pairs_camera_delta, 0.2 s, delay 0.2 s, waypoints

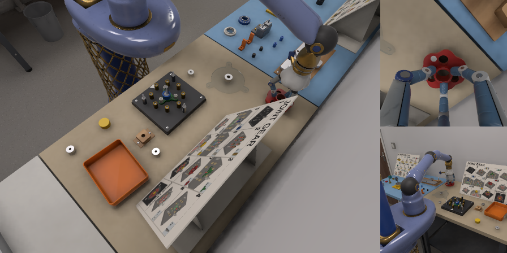R 329 -105 786, -3 46 89, 84 49 -22, 32, tips 0 -25 146, 19 13 145, -20 12 145. Base. Camera 1517, 3 -47 -88

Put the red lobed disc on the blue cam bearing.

position x=-82 y=-17 z=-32 rotation rx=-0.4 ry=+0.2 rz=+0.5 grip=-15 thumb thumb_x=+0 thumb_y=+20 thumb_z=-9 index index_x=-22 index_y=-14 index_z=-13 middle middle_x=+22 middle_y=-14 middle_z=-13 | base forward=+0 left=+0 turn_left=+0.0
